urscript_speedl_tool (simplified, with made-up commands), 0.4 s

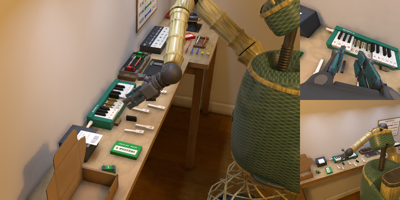R -58 872 1340, -72 68 16, 22 0 98, 36. Camera 973, 2 54 84, 100 -3 0

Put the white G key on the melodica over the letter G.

speedl(in_tool([-0.128, -0.184, -0.050, 0.07, 0.02, -0.07]), a=5)
rq_move(173)
